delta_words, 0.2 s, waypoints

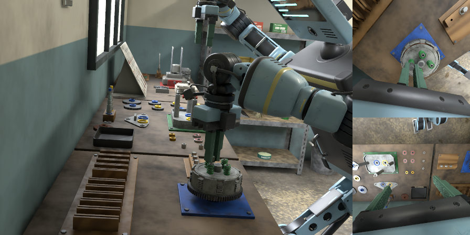R 101 72 1440, 0 100 0, 27 0 -96, 110. L 111 308 913, -1 100 1, 78 0 63, 12. Base. Camera 434, 2 24 97, 100 -8 0

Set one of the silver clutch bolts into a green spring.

L down 4 cw 7 close 12 B500500500
